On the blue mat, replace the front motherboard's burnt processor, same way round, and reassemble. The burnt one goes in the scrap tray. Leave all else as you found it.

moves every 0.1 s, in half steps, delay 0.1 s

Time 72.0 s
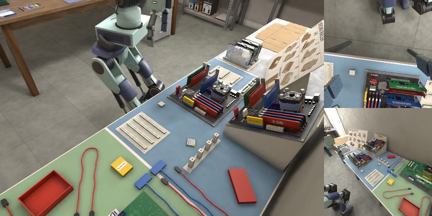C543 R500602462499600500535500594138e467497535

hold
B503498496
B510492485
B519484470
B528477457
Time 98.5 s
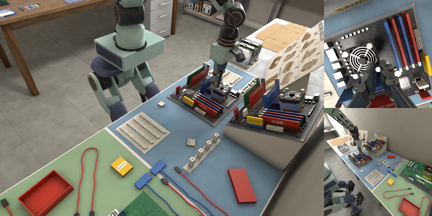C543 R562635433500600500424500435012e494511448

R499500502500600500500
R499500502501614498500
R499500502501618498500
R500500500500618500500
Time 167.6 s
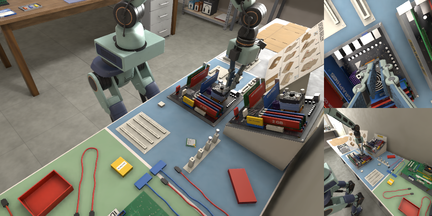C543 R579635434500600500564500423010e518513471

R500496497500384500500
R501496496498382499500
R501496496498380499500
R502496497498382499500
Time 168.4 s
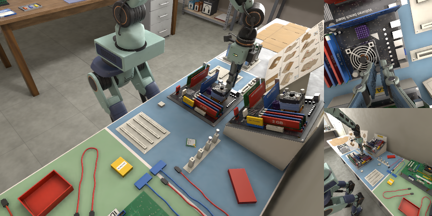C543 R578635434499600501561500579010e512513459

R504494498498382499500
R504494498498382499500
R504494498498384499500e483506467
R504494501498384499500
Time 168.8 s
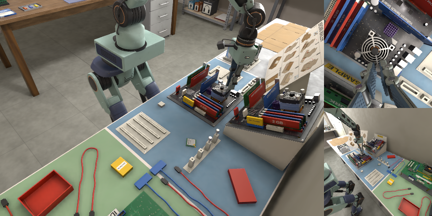C543 R578635434499600500477499597010e509514453

R504494501498384499500
R504494501498382499500
R504492501500380497500
R502492501501380498500
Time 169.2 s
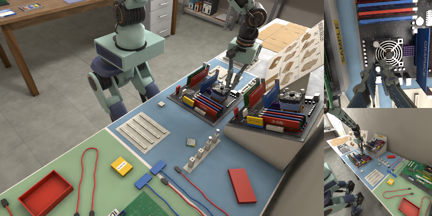C543 R578635434499600500410499544010e506517446

R502492501500384500500
R502492501500382500500
R502492501500384500500
R502492501500394500500e482522464
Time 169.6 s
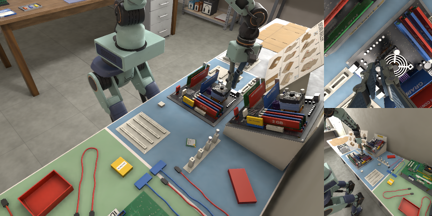C543 R579635434499600500410499457010e503520439

R497500500500414500500
R497504500502450501500
hold
R500500500500498500500
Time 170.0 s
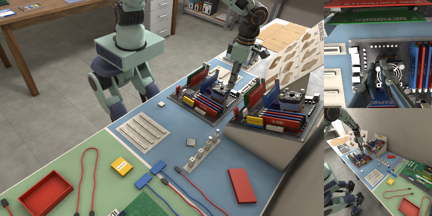C543 R579634434500600500452500412010e500524433

hold
R500498500
R500486500
R499468502
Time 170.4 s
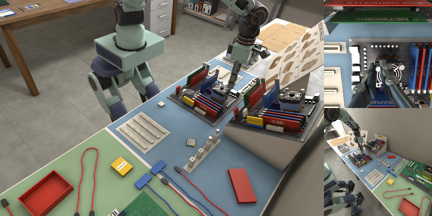C543 R579634434500600500453500412010e500524433

R499446502500508500500
R497430498500520500500
R487432477502546501500
R477442457502570501500
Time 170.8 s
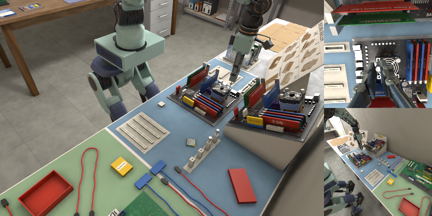C543 R579623434500600500447500415010e497519436

R466466436502588501500
R458488420500598500500
R456500413500602500500
R456500413498604499500
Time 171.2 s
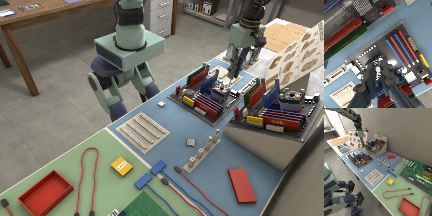C543 R572615421500600500407500463010e492514441

R456500413497604500500
R455500415500604500500
R456500413500602500500
R455500415500602500500
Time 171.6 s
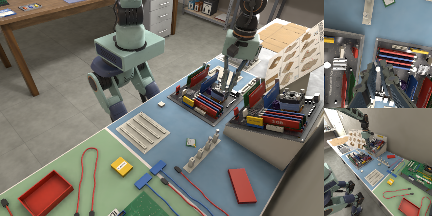C543 R562615402500600500408500540010e489513441

R455500415500604500500
R456500416499602502500e499514479
R456500416499602502500
R455502415500604500500
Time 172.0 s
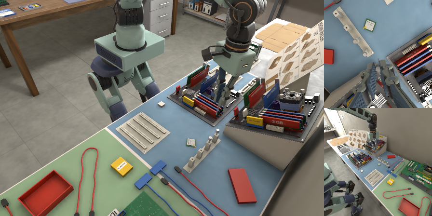C543 R552615383500600501463499593010e489516438

R456510416498604499500
R458522420498600499500
R467540434498586499500
R477554452499568502500
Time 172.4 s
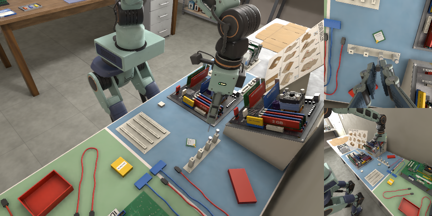C543 R542617365500600501539499592010e491521432

R489552474499542502500
R496540492498520499500
R499518502498506499500
R499504502
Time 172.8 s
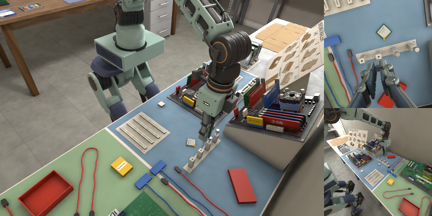C543 R539628358500600500568500573010e493526427

hold
hold
R500502503
R501506506
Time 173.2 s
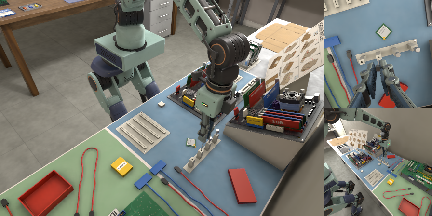C543 R539628358500600500569500573010e493526427

R502506504
R502506501
R500508500
R500510500
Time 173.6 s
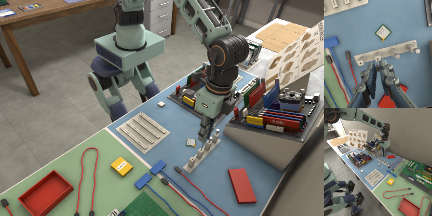C543 R539630359500600500569500573010e494526427

hold
R500502500
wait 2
R500508500
R500514500
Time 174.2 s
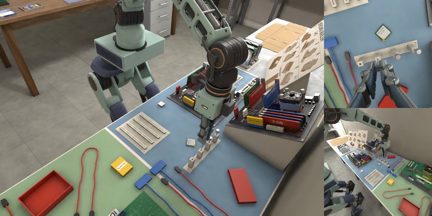C543 R539631359500600500569500573010e494527427

R500518500
R500516500
R500516500
R501516498
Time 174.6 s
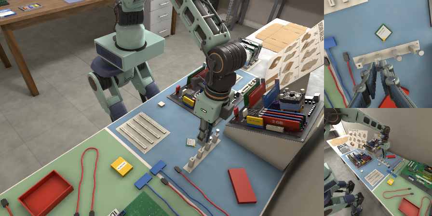C543 R539634359500600500569500573010e494528426

R501518498
R501516498
R500516500
R500514500
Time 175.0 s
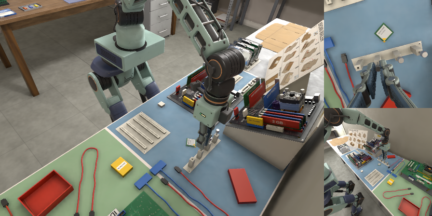C543 R539638359500600500569500573010e495529425

R500508500
hold
R500500500
hold
R500500500500500500510
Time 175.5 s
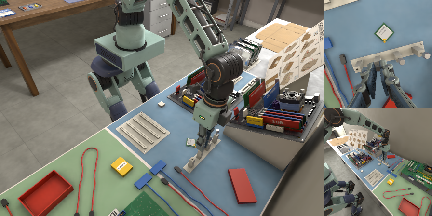C543 R539640359500600500569500573010e495530424

R500500500500500500508
hold
hold
R500496500500502500500
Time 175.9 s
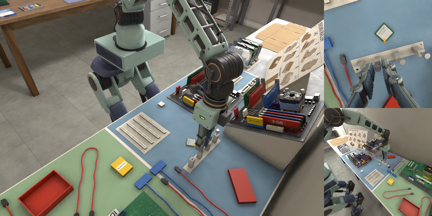C543 R539640359500600500569500573018e495530424

R500480500500514500500
R502460504500532500500
R510442520500560500500
R518436539500584500500
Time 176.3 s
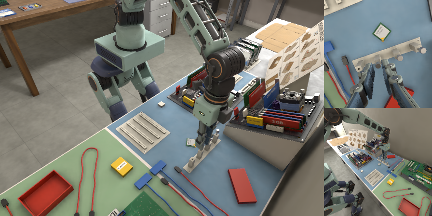C543 R539636359500600500577500564018e495528426

R530450566501596498500
R540470586503600500500
R544488594502604501500
R544498594502604501500
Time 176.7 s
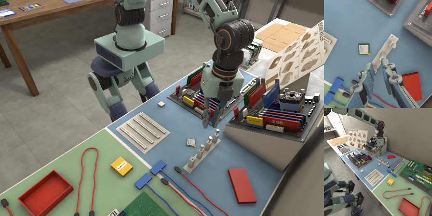C543 R546625372500600500600500500018e500518439

R544500597501606498500
R545500595501604498500
R544500594503602500500
R544500597503604500500e516484555
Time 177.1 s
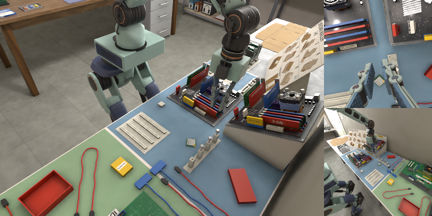C543 R555624393500600499571499429018e506512453

R544500594502604501500e514488554
R544502594502604501500
R541510587503602500500
R534518571501594498500
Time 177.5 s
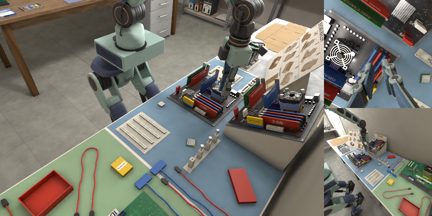C543 R565625414500600500500500400018e509509466

R520528543501570498500
R510530520502544501500
R502520504502522501500
hold
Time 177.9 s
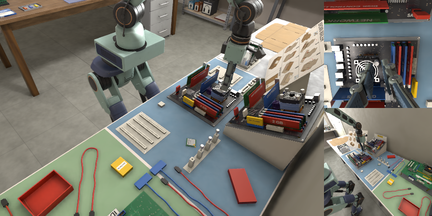C543 R570630424500600500449500414018e514510472

hold
R500512503e511504506
R502524504e518508509
R502526504e518510506
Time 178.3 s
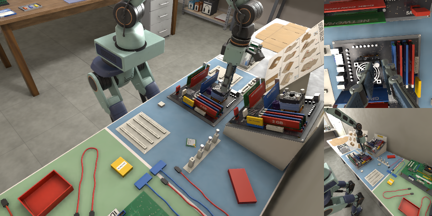C543 R570631424500600500446500416018e515511472

R500518500e512508504
R500510500e508504503
hold
hold
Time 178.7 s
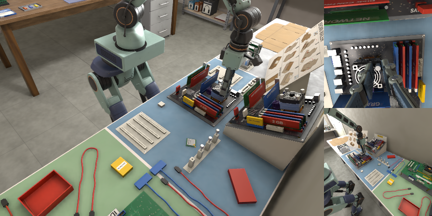C543 R570636425500600500446500416018e519513473

hold
R500500500500486500482
R500500500500464500500
R498500499500430500500
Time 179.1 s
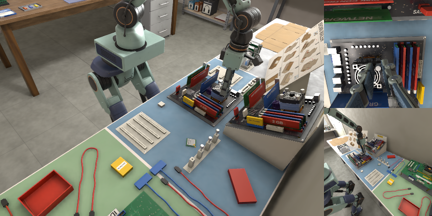C543 R570636425500600500453500412014e518513473

R500500500500400500500
R500498500498384499500
R500498500498382499500
R500498500500384500500
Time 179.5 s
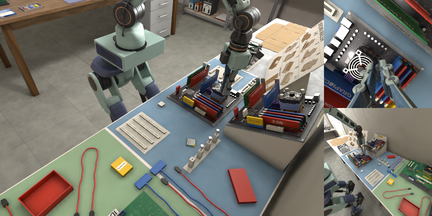C543 R570636425500600500526500403010e516512469

R500498500500382500500
R500498500498382499500
R500498500498384499500
R500498500497384500500
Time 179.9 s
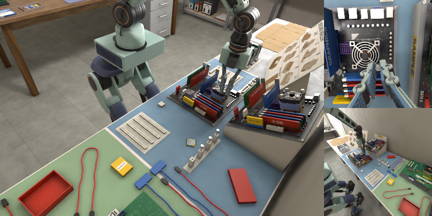C543 R570636425500600500592500460010e512511464

R500498500499382502500
R500498500500380500500e480502470
R500498500500382500500
R501498498500384500500
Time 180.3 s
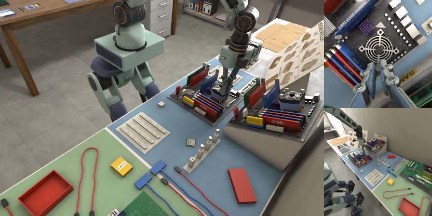C543 R570636425500600500589500546010e509512459

R501498498500382500500
R500498500499382502500
R500498500497384500500
R500498500500384500500
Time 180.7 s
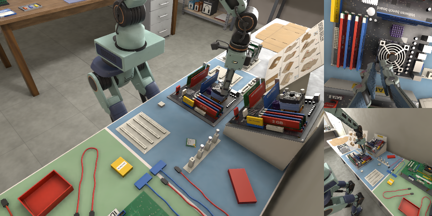C543 R570636425500600500519500598010e505513453

R500498500500384500500e481510465
R500498500500382500500
R500498500500384500500
R500498500497384500500
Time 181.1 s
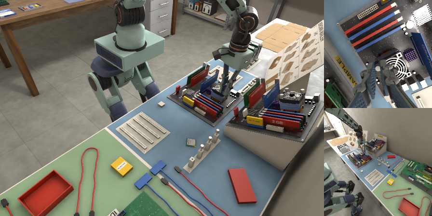C543 R570636425500600500436500577010e501514446

R500498500499384502500
R500498500500382500500
R500500500500382500500
R500500500500384500500
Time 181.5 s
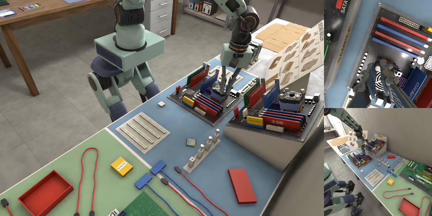C543 R570636425500600500400500498010e498517439

R500500500500386500500e480526460
R500500500500396500500
R500500500500412500500
R500500500499448502500
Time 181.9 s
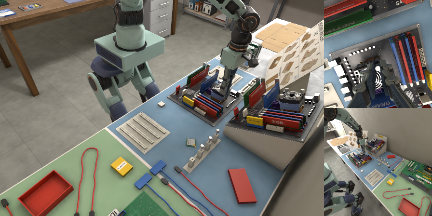C543 R571636425500600500433500426010e494522431

hold
hold
R500500500500516500510
R500500500500536500508
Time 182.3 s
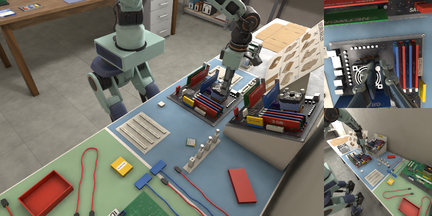C543 R571636426500600500444500417010e493524430

R500500500500568500500
R500500500500600500500
R500498500500614500500
R500498500500618500500
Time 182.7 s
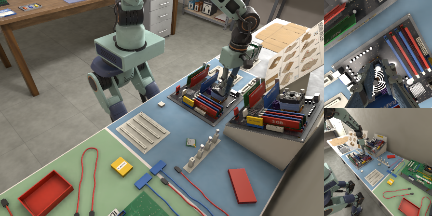C543 R571636425500600500407500463018e495520434

R500500500500618500500
R500500500500620500500
R500500500501618498500
R500500500501618498500
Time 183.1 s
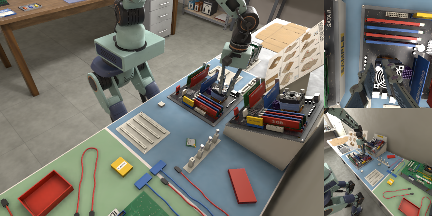C543 R570636425500600500413500549018e499516442

R500500500500616500500
R500498500500620500500e515490527
R500498500500620500500
R500500500500616500500
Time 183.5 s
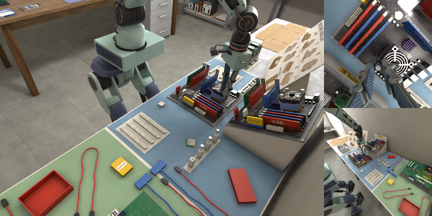C543 R570635425500600500484500599018e503513449

R502500501500616500500
R499500502501616498500
R498500499501618498500
R500500500500618500500
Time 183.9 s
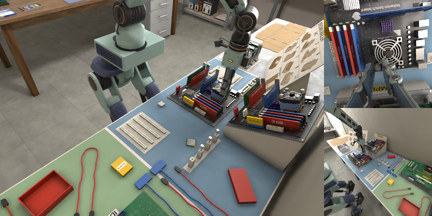C543 R570636425500600500567500575018e506512455

R502500501500618500500
R500500500501618498500
R498500499501618498500
R500500500502618501500
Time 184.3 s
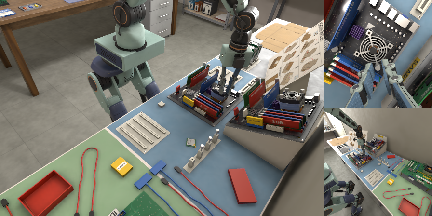C543 R570635425500600500600500495018e510511461

R502500501502616501500
R500502500500616500500
R498500499500616500500
R500500500500616500500
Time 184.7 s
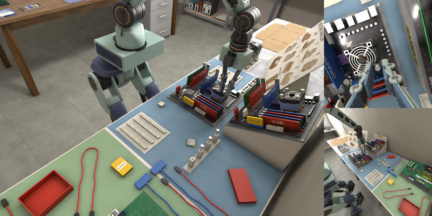C543 R570636425500600500567500426018e514512466

R500500500500618500500
R500500500500614500500e511502519
R500500500500604500500
R500502500500584500482
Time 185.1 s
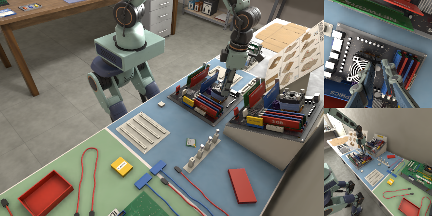C543 R570635425500600500476500403018e517512471

R500502503500538500500e511504516
R500500500500484500500
R498498499500434500500
R500498500500398500500
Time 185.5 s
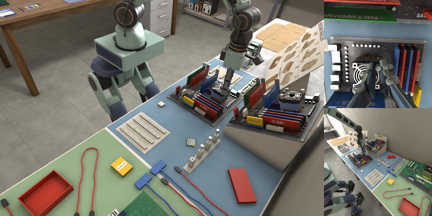C543 R570636425500600500463500407011e519513473

R500498500500382500500
R498498499500384500500
R498498499498384499500
R498498499498384499500
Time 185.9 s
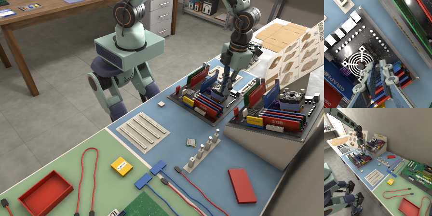C543 R570636425500600500547500412010e515512468

R500498500498382499500
R500498500497382500500
R500498500497382500500
R500498497500382500500
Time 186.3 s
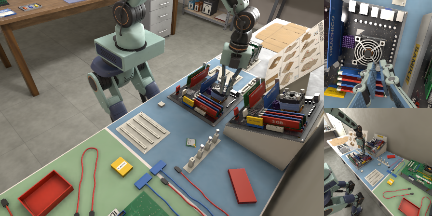C543 R570636425500600500598500481010e512511464

R501498498500384500500
R501498498500382500500
R501498498500380500500
R501498498498380499500e480502470
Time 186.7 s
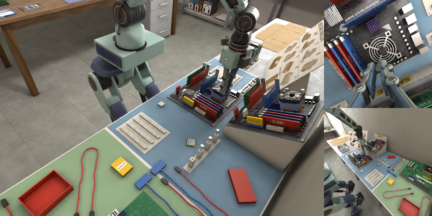C543 R570636425500600501577500564010e509512458

R501498498498382499500
R501498498497382500500
R501498498497384500500
R500498500500382500500
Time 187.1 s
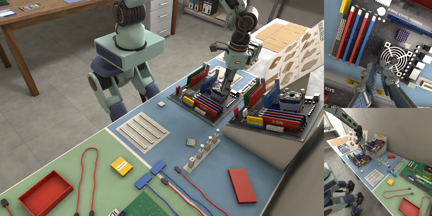C543 R570636425500600500497500600010e505513452

R500498500500384500500
R500498500498380499500
R500498500500382500500
R500498500499384502500e481516465
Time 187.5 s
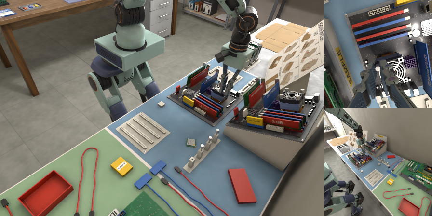C543 R570636425500600500420500560010e501514446

R500498500498384499500
R500498500500380500500
R500498500499382502500
R500498500500386500500
